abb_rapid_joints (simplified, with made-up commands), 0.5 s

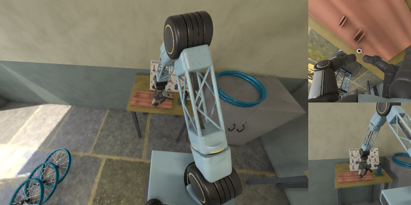R joints -24 41 -5 112 7 27 66, 630 213 47, 0 0 -100, 62 -78 0, 17, tips 0 -21 158, 30 125 157, 0 19 160, -30 125 157. Torso joints 554. Camera 14 210 867, 61 5 -79, 8 -100 0
MoveAbsJ [-24.2,40.7,-4.7,112.1,7.0,27.2,65.9], v10, fine, tool0;
g_MoveTo 16.8;
Set_thumb [0.0,-21.3,158.3];
Set_index [30.3,124.8,156.6];
Set_middle [0.0,18.8,159.9];
Set_ring [-30.3,124.9,156.9];
Set_torso [553.7];

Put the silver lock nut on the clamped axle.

MoveAbsJ [-23.8,42.7,-4.3,112.1,7.3,25.2,65.6], v20, fine, tool0;
g_MoveTo 17.1;
Set_thumb [0.0,-21.1,158.4];
Set_index [30.3,124.3,156.6];
Set_middle [0.0,19.3,160.4];
Set_ring [-30.3,125.2,156.7];
